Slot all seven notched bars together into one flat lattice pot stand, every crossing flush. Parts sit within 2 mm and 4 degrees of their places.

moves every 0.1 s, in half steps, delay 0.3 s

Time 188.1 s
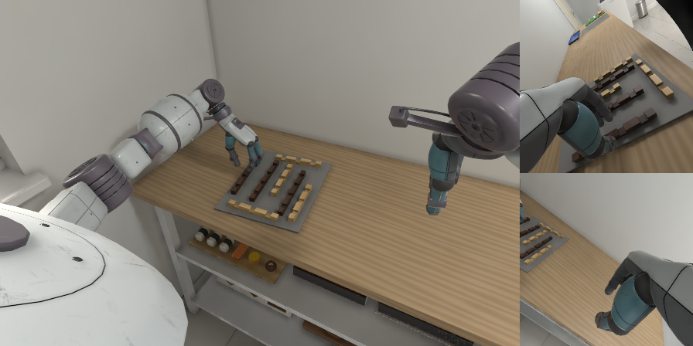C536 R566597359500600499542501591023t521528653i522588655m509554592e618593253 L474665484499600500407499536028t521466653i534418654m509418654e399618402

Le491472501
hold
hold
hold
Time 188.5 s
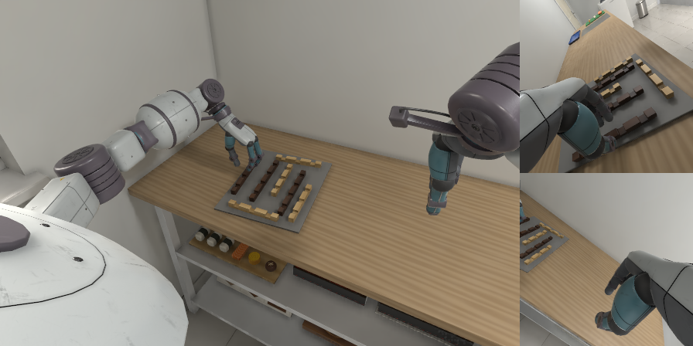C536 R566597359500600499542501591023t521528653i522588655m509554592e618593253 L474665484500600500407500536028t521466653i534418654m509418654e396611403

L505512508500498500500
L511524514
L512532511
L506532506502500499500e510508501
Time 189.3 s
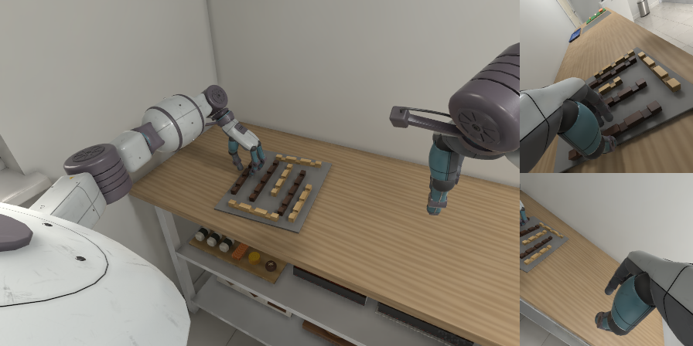C536 R566598359500600499542501591023t521528653i522588655m509554592e618593253 L476672486500600500406500535028t521466653i534418654m509418654e401611403

hold
hold
L500502500t500499500i500501500m500501500
L500504500t500495500i500505500m500505500
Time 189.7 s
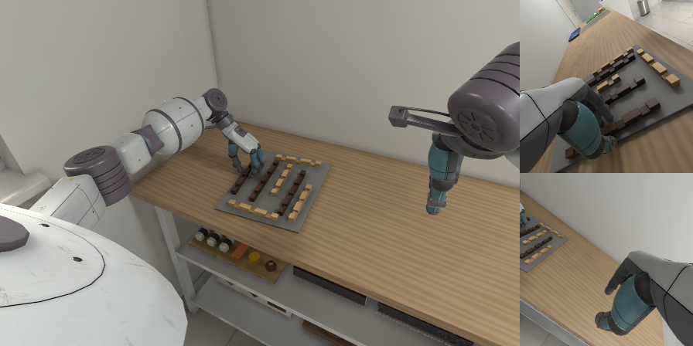C536 R566597359500600499542501591023t521528653i522588655m509554592e618593253 L476674486500600500406500535028t521466653i534418654m509418654e400612403

L500504500t500492500i500508500m500508500
L500502500t500490500i500510500m500510500
Lt500497499i500502499m500501499
L500498500t500495498i499502499m500501499
L500476500t501494498m500501499
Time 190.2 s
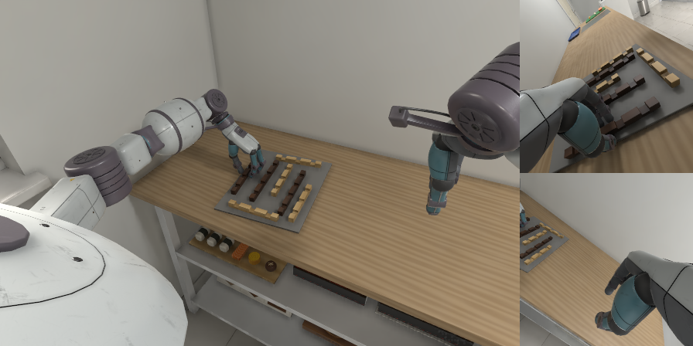C536 R566597359500600499542501591023t521528653i522588655m509554592e618593253 L476675486500600500406500535020t522462653i534422655m509422654e401613403

L505454497t501493498i499504499m500505499
L528448478t501493499i500505499
L555458459t501492499e487482501
L572476446500502500500t501491498i499505499m500504498e494492501
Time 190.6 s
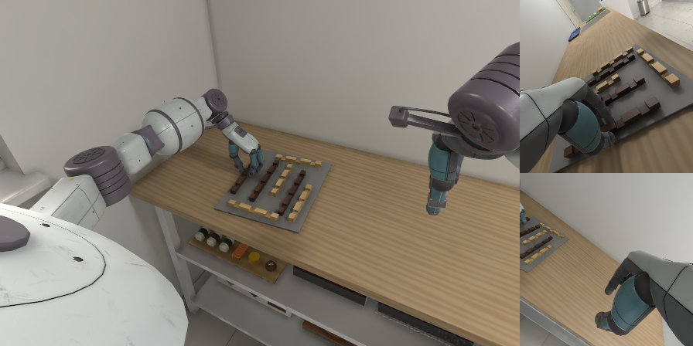C536 R566597359500600499542501591023t521528653i522588655m509554592e618593253 L476673486500600500406500535013t521458652i533425654m509424654e400612403

L581492440t501490497m500505498e504500502
L584504438500502500500t501488497i499506499m499506498e510506501
L584500438500502500500e514502500
L583500437i499507498e523504502
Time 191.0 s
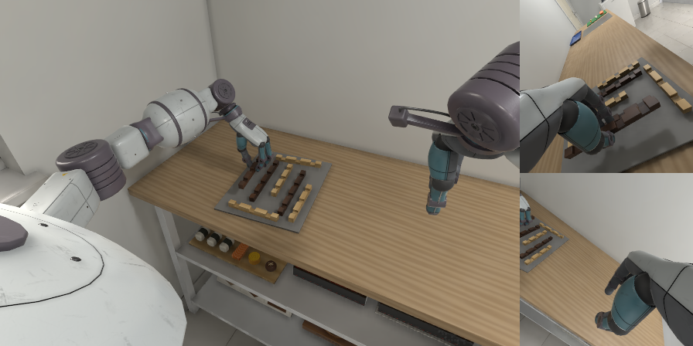C536 R565597359500600499542501591023t521528653i522588655m509554592e618593253 L486664479500600501407500536012t522458653i534426654m509426654e398609403

L583500437500502500500e526504500
L584500438e531502500
L582500439499502498500e532502499
L584500438499502498500e539502499
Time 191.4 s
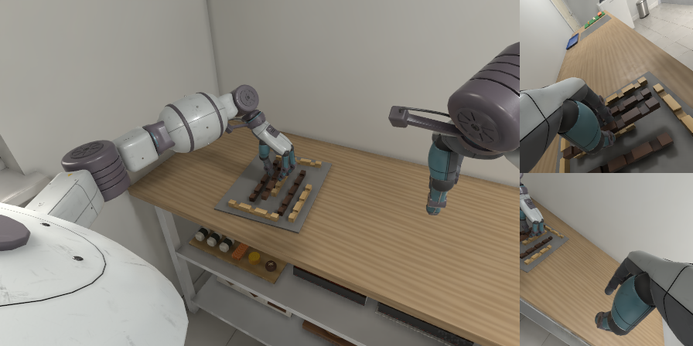C536 R566597359500600499542501591023t521528653i522588655m509554592e618593253 L504664466499600500407499537011t522458653i534426655m508426654e401609404

L582502439500502500500e540504496
L584500438e545502496
L581504440500502500500e546500495
L563522454e536508494
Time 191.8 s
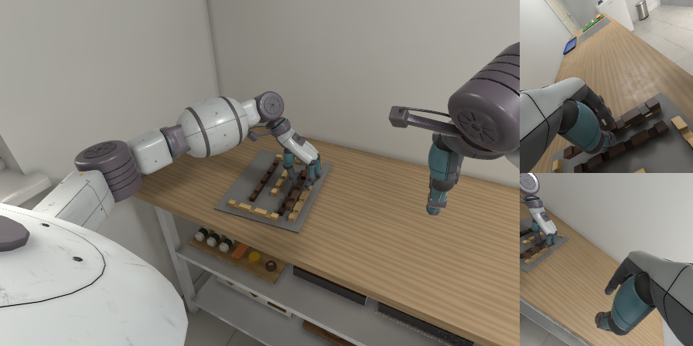C536 R566597359500600499542501591023t521528653i522588655m509554592e618593253 L522664452499600500408499538011t522458653i533426655m508426654e408610403

L542542469e524524492
L518550487e511526495
L505542497
L499522503
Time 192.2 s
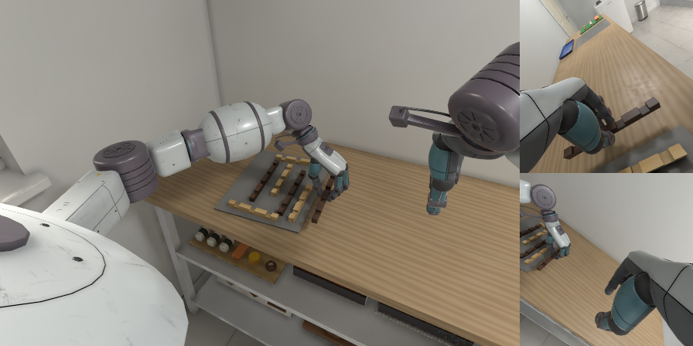C536 R566597359500600499542501591023t521528653i522588655m509554592e618593253 L538666440499600500408499540011t521458653i533426655m508426654e418610402

L500508500
hold
hold
L498500501
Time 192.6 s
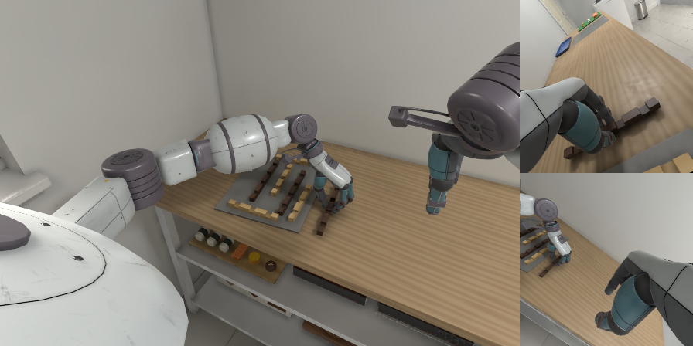C536 R565597359500600499542501591023t521528653i522588655m509554592e618593253 L541675438499600500408499540011t521458653i533426655m508426654e420614402

L497502502499500498500
L495506503496502498500
L497506502
L500506500499500498500
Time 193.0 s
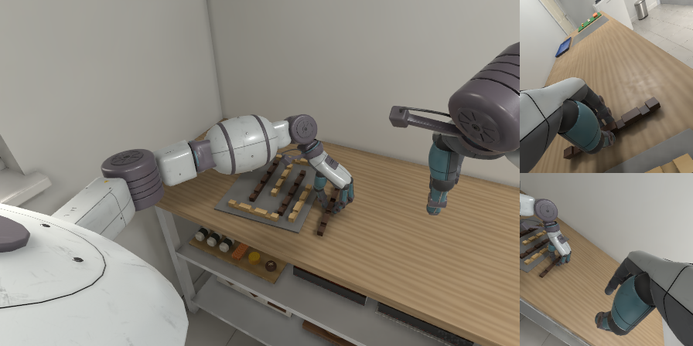C536 R566597359500600499542501591023t521528653i522588655m509554592e618593253 L541675438499600500408499540011t521458653i533426655m508426654e420615402

L502504499
L500506500
L500504500t500488496
L500500500
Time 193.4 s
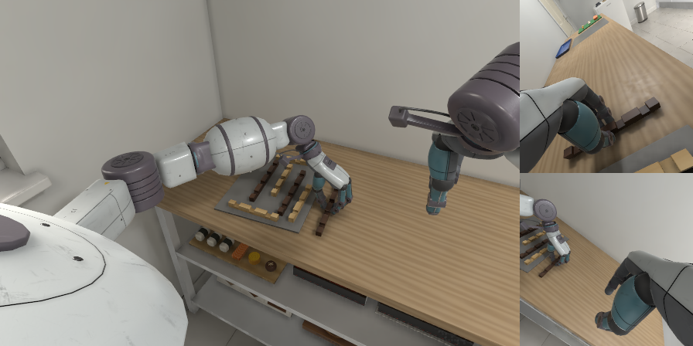C536 R566597359500600499542501591023t521528653i522588655m509554592e618593253 L540676439501600499408501540011t521458653i533426655m508426654e420616401

hold
hold
hold
hold
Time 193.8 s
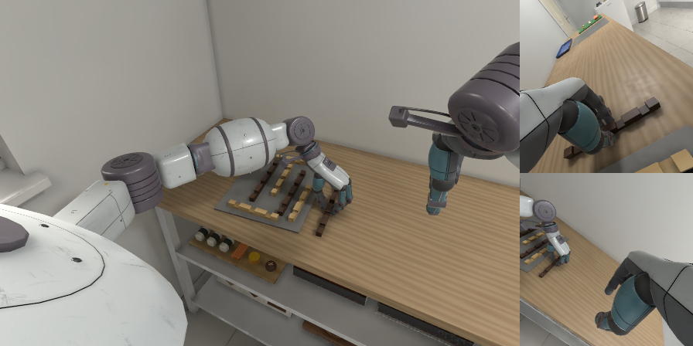C536 R566597359500600499542501591023t521528653i522588655m509554592e618593253 L540676439501600499408501540011t521458653i533426655m508426654e420617401

hold
L498498501t501490497i500505498m500505498
Lt500496499i500502499m500502499
Lt500501500i500499500m500499500
L500498500
Li500499500m500499500
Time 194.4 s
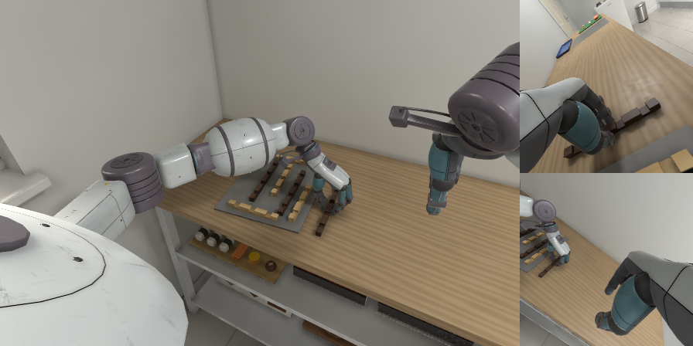C536 R566597359500600499542501591023t521528653i522588655m509554592e618593253 L540676439501600499408501540012t521458653i534426655m509426654e420616401

L502496499t500501500i500499500m500499500
L500492500t500502500i500497500m500498500
L500484500t500506500i500494500m500494500
L495462503t500506500i500494500
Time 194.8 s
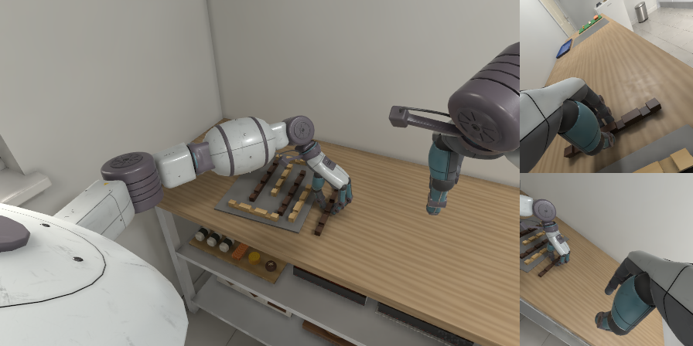C536 R566597359500600499542501591023t521528653i522588655m509554592e618593253 L540676439501600499408501540015t521460653i534425655m509424655e420616402

L486446511
L459450533t501502500
L431470552e462480507
L415484567e454484505
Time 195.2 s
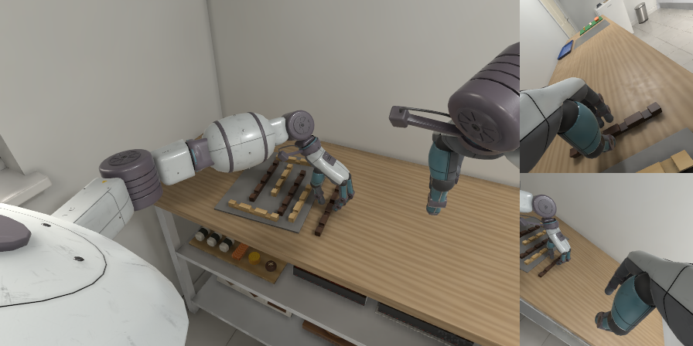C536 R566597359500600499542501591023t521528653i522588655m509554592e618593253 L539670439501600499408501540026t521465653i534419655m509419655e419615402

L413492568e460492504
L413500568501500502500e466498502
L415498567e472498504
L413496568e473494502
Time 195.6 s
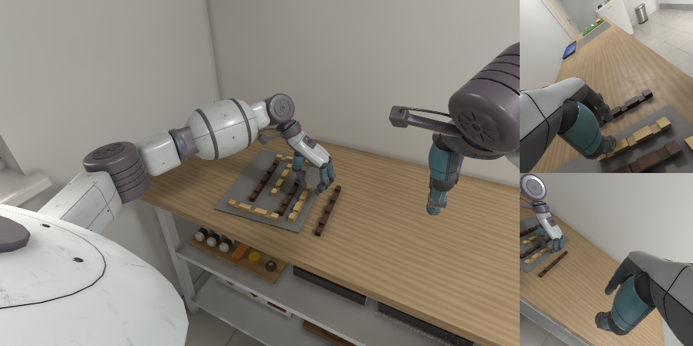C536 R565597359500600499542501591023t521528653i522588655m509554592e618593253 L522664453501600499408502540028t521466653i534418655m509418655e410610403

L415496567e479492501
L420498564e487492501
L431502555
L451512538
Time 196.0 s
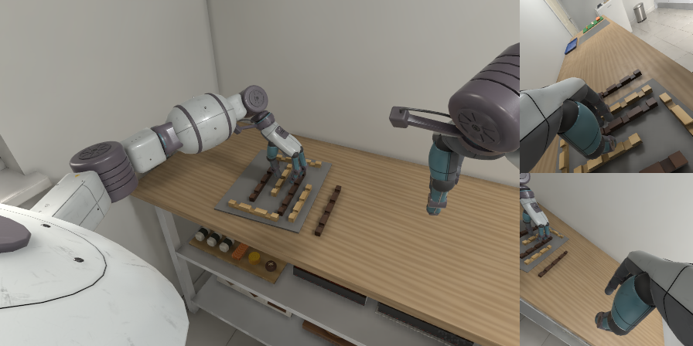C536 R566597359500600499542501591023t521528653i522588655m509554592e618593253 L506664465501600500408501540028t521466653i534418655m509418655e405610403

L472518522
L487516510
hold
hold
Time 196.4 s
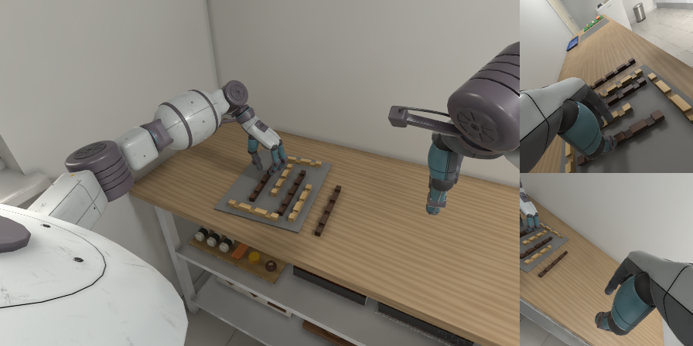C536 R565597359500600499542501591023t521528653i522588655m509554592e618593253 L493665475501600500408501540028t521466653i534418655m509418655e402610404

hold
hold
hold
L502500499
